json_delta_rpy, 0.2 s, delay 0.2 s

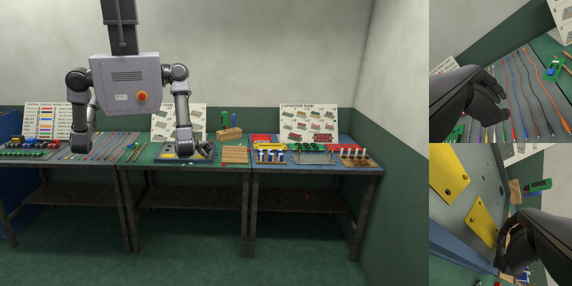R 255 -406 814, -22 -60 -77, 89 -45 10, 0, tips 15 36 108, 21 54 110, 5 44 67, -12 41 60, -27 39 55. L 460 309 1008, 0 0 -100, -100 0 0, 19, tips 15 -30 124, 22 -63 125, 5 -64 125, -12 -63 122, -32 -65 109. Base. Camera -1302 -136 1599, 90 -18 -40, -20 -98 -1

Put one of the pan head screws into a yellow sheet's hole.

{"right": {"position": {"x": -0.1, "y": 1.5, "z": 0.4}, "rotation": {"roll": -4.6, "pitch": 1.3, "yaw": 0.5}}}
